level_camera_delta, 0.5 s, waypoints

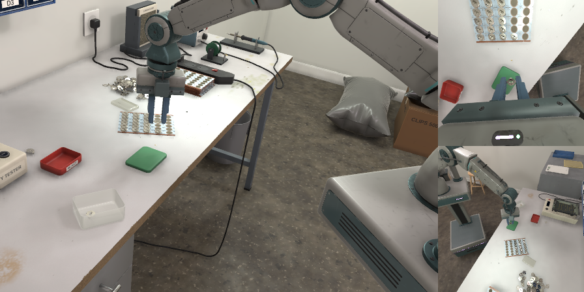R -78 519 977, 0 100 0, 98 0 20, 20. Camera 1356, 7 51 86, 99 -14 0

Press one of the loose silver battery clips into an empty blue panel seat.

R525540594500562501492
